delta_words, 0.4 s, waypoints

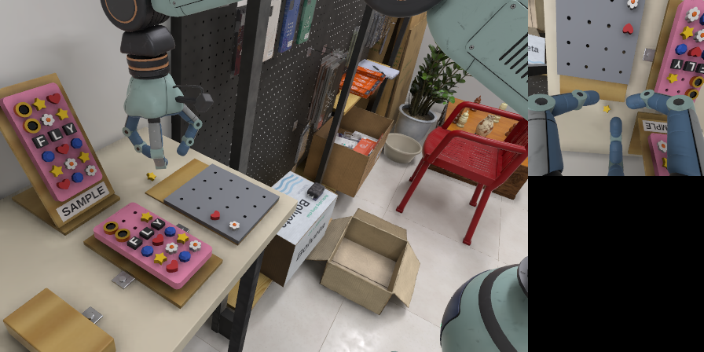R -119 388 526, 14 98 -10, -77 5 -63, 39, tips 0 -34 136, 21 12 133, -21 12 133. Base. Camera 464, 9 60 79, 99 -15 0

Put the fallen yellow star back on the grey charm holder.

R left 8 down 4 away 9 tipaway 2 ccw 3 tipleft 6 close 11t500513495i496498499m504498499 B500500500
